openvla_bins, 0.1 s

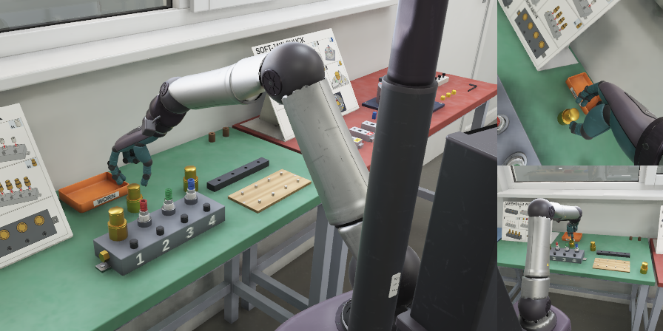R -265 31 1192, -2 90 44, -97 -12 19, 41, tips 15 19 124, 24 75 125, 7 75 126, -10 40 66, -22 39 59. Base. Camera 644, 2 -90 -44

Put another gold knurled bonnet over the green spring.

128 132 130 128 128 128 108 128 128 128 128 128 128 128 128 128 128 128 128 128 128 128 128 128 128
